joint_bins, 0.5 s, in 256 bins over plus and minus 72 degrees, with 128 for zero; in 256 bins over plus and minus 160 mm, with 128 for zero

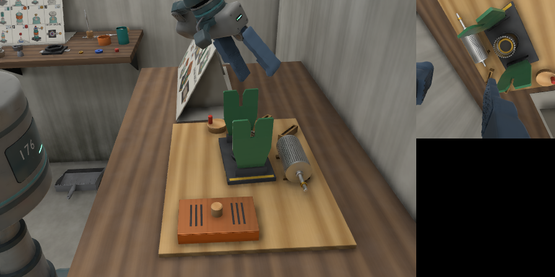R joints -3 31 110 4 11 -46, 659 40 1072, 46 4 -89, -65 70 -31, 72. Torso joints 307. Base. Camera 569 -651 1362, 1 84 -55, 100 -3 -4

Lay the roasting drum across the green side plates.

132 149 94 126 168 100 203 128 128 128 128
